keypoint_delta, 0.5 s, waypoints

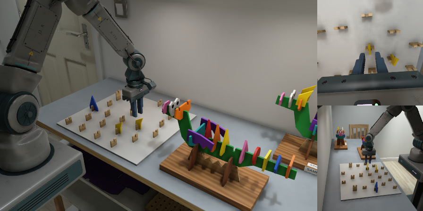R -97 562 977, 0 100 0, -60 0 -80, 24. Base. Camera 653, -1 48 88, 100 2 0

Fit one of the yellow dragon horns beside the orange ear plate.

R506536496492499507492499507 B500500500
